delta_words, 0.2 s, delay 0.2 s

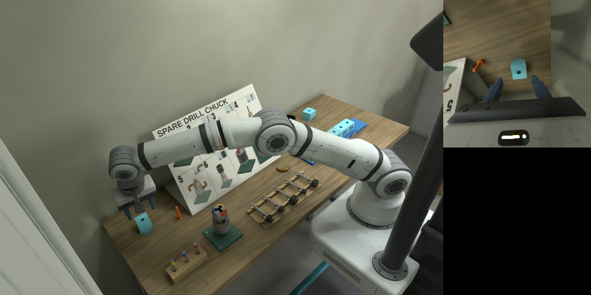R -305 697 617, -10 98 18, -87 0 -50, 62. Base. Camera 1690, -6 61 79, 100 9 0

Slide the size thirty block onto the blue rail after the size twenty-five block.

R left 4 down 4 near 1 ccw 1 tipleft 1
